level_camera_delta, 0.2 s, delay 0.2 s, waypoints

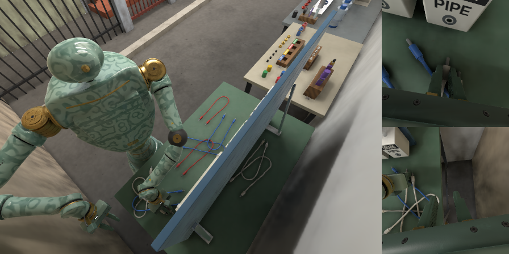R -388 867 34, 44 86 -25, -51 1 -86, 30. L -178 1043 107, 39 87 -32, -64 1 -77, 13. Base. Camera 1859, -5 86 51, 100 6 0

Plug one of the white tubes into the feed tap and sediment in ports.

R592561541501501500500 L527453562500501499487 B499500500
